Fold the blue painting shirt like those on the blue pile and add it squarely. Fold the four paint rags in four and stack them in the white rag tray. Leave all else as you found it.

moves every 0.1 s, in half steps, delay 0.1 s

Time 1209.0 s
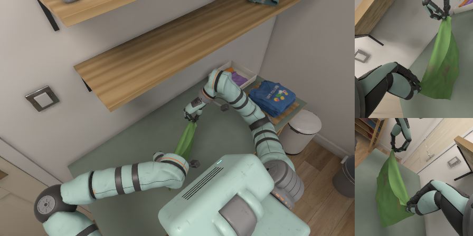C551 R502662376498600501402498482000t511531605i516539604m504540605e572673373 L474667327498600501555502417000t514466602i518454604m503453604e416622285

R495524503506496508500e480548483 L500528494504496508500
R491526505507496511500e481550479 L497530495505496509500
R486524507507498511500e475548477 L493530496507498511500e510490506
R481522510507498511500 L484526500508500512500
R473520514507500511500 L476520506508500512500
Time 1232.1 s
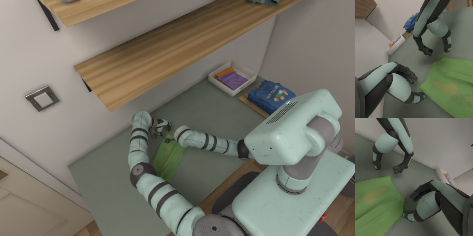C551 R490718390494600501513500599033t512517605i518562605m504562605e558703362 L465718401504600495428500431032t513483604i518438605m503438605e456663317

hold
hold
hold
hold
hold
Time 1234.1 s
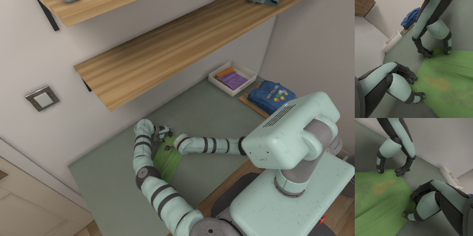C551 R489730389494600503513498599032t512517604i518562605m504563605e562703367 L467731400505600496429501430032t513483604i518439605m503439604e461670319

L501502498500500500500i500499501
hold
Rt501502500i500497500m500497500 Lt500497500i500501500m500501501
Rt501504500i500494500m500495500 Lt500495500i500505500m500504501
Li500505500
Rt501504500i500495500m500495500 Lt500495500i500505500m500505500
Rt500505500m500495500 Lt500495500i500504500m500500501
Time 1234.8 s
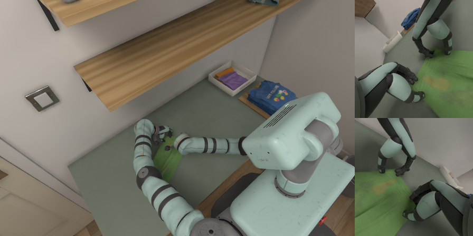C551 R489730389494600503512498599027t512518604i518557605m504559605e562703367 L467730400505600497429502430026t513480604i518442606m503441605e461670319

Lt500498500m500501500
Rt500506500 Lt500493498i500506498m500503499
Rt501505499i500496499 Lt501488497i500509498m500506499
Rt501510498i500493498m500497499 Lt501487496i500509497m500506499
Rt502515496i500490497m500495498
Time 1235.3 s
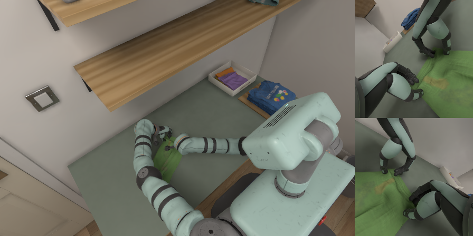C551 R489730389494600502512498599020t512521605i518553605m504555605e562703367 L467731400505600497429502430011t513471603i518450604m504444604e461670319

Li500504499m500504500
Rt501509497i500495499
R501500496t500503499i500498500m500498500 L500500494
Rt500499501i500500501m500499501 L498500493t500499500i500501500
R501498496t500497501i500501501 Lt499501501i500500501
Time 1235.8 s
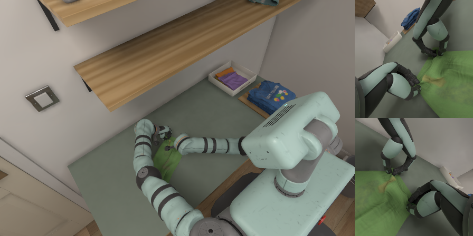C551 R489731389494600503513498599003t514533602i518546604m504551604e562703367 L467731400505600497429501430003t514466601i518453604m504448604e461670318

R500500494 L498502493t499503502i500499501m500500501
R500500494t499497501 Lt499504502
Rt499497501i500501500
Rt499497501m500499500 L498502496t500502501m500501501
Rt500497501i500502501 Li500499501
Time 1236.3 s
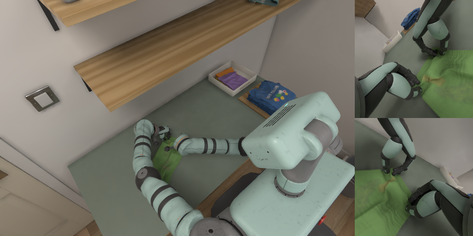C551 R489731389494600503513498599007t513529603i518547604m504552605e562703367 L467731400505600497429502430008t513470604i518452605m504447604e461670318

Lt500502501
Rm500500501
Rt500497501
Lt500501500m500502500
hold
L500502494
R501498498m500499500 L500500494
R503494497 L500496494
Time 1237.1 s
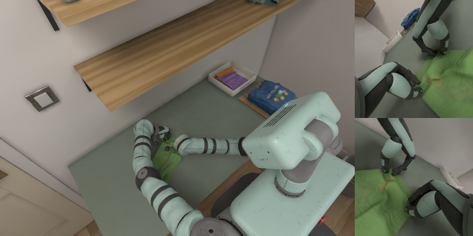C551 R489730389494600503513498599010t513527604i518548605m504552605e562703366 L467731400505600497429501430009t513471604i518452605m504448605e460670318

R503490497 L501490496
R501486498 L501486496
R501488498 Lt500503500i500495500m500498500
Rt500498500i500506500m499503500 Lt500504501i500494500m500497501
hold
